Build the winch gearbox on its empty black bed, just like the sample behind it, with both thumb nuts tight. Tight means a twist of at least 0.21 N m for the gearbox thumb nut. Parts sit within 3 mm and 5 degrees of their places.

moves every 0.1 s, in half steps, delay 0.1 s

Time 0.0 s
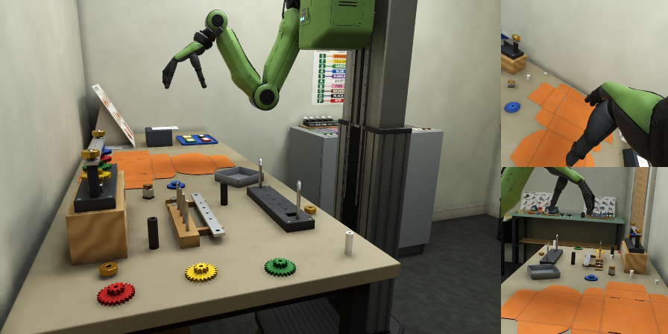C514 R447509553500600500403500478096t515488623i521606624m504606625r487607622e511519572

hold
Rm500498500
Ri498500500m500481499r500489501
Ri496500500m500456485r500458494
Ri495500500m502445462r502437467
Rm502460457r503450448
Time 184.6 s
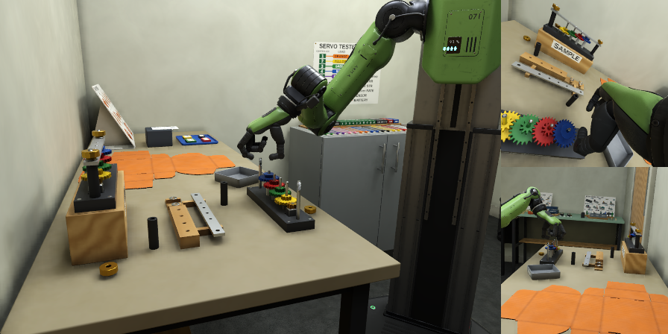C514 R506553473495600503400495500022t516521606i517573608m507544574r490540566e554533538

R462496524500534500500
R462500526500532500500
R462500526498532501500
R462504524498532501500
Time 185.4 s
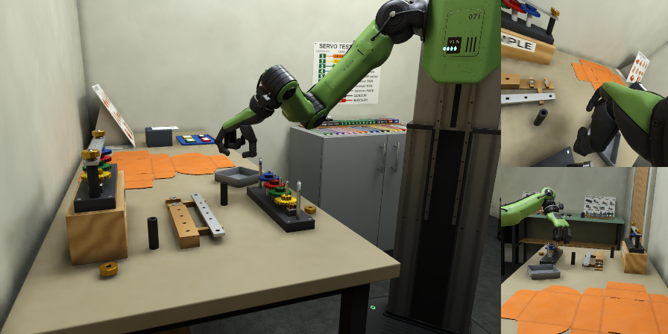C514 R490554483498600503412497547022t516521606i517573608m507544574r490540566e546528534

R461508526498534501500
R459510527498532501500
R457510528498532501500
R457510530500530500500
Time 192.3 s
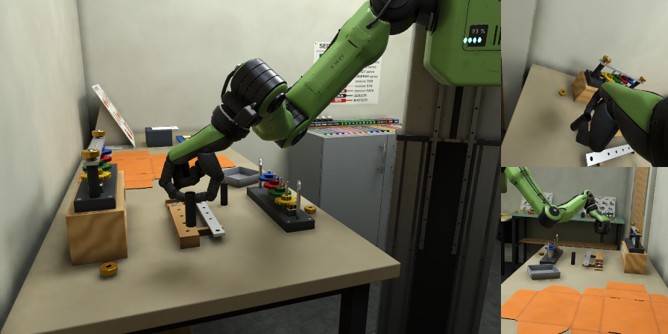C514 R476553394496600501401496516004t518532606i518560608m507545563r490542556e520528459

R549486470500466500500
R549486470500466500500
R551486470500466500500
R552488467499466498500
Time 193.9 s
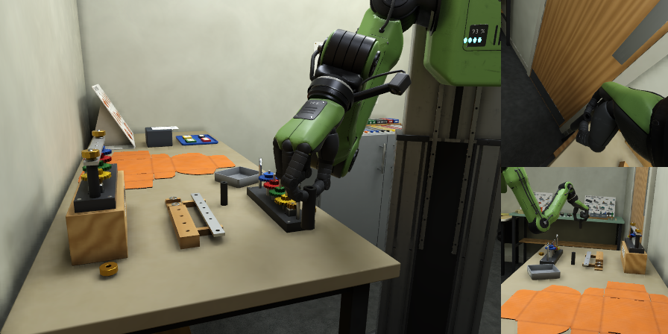C514 R521542367497600498432497427004t518532606i518560608m507545563r490542556e544541443

R513498493500494500500
hold
hold
hold
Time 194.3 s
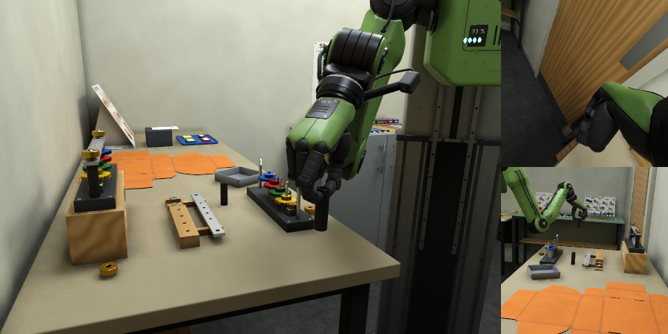C514 R523542366497600498436497423004t518532606i518560608m507545563r490542556e548542441

hold
hold
R502502499
hold
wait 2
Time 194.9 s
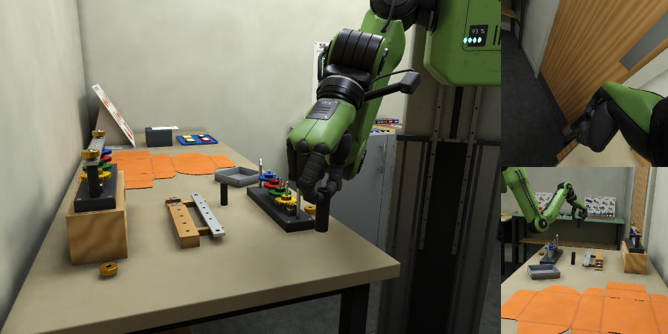C514 R524542365498600498436497423004t518532606i518560608m507545563r490542556e548542441

B500500496
B500500486
B500500470
R499498503 B500500455
R499498503500502500500 B500500442
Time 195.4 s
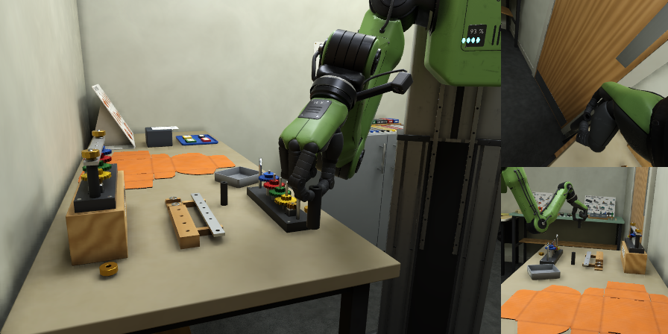C514 R520542369497600498433497426004t518532606i518560608m507545563r490542556e547542444

R499500503 B500500433
B500500427
B500500426
B500500428
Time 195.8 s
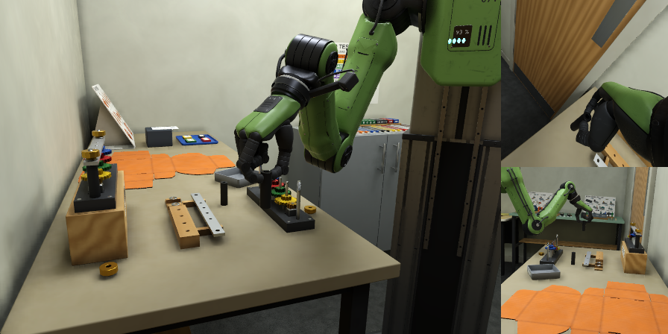C514 R503542391497600498420497440004t518533606i518560608m507545563r490542556e544542458

B500500434
B500500443
B499500455
B499500470
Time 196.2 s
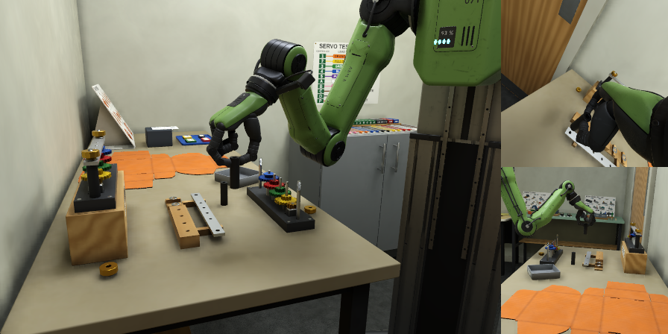C514 R491542415497600499410497457004t518533606i518560608m507545563r490542556e545542474

R501498497 B499500486
R501500496 B494500493
B480500491
B464500483
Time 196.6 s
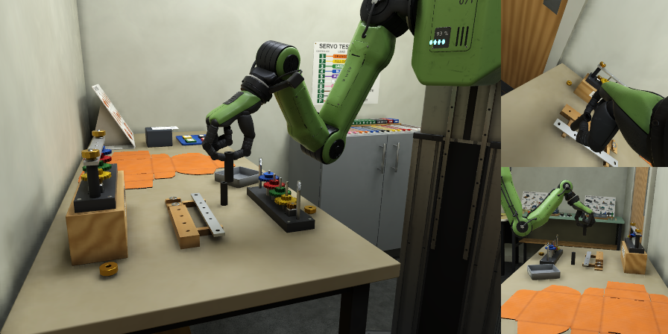C514 R489542423497600499408497462004t518533606i518560608m507545563r490542556e546542479

B452501476
R507492508 B446501471
B445502472
R499500498 B451501476
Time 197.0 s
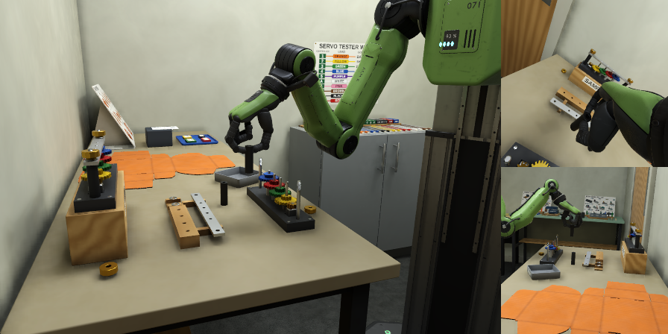C514 R501542444497600499405497467004t518533606i518560608m507545563r490542556e561542495

B463501483
R499502496 B479500490
hold
hold
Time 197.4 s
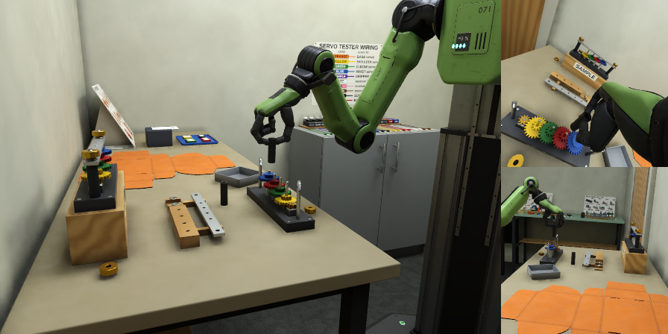C514 R513541462497600499404496473004t518533606i518560608m507545563r490542556e575542510

hold
hold
R503498501500500500500
hold
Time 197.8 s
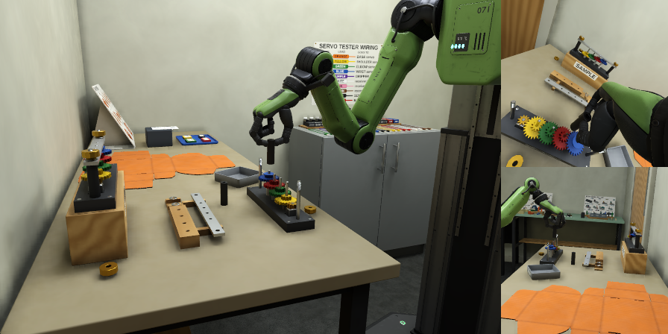C514 R512542461497600499404497473004t518533606i518560608m507545563r490542556e574542510

hold
hold
hold
hold
